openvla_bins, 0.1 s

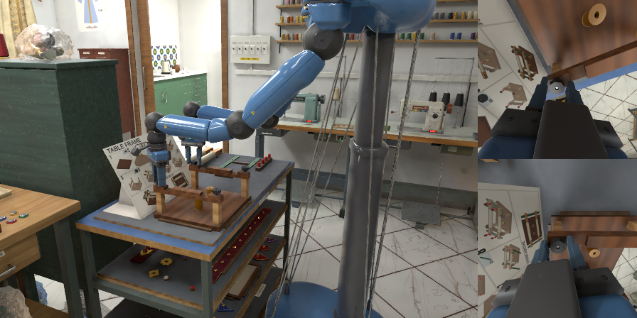R -196 10 1605, 0 95 30, 98 6 -21, 38. L -297 82 1377, 0 95 30, 54 25 -80, 38. Base. Camera 1436, 0 -95 -30

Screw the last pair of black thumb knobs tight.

128 128 128 128 128 128 116 128 128 128 128 128 128 116 128 128 128
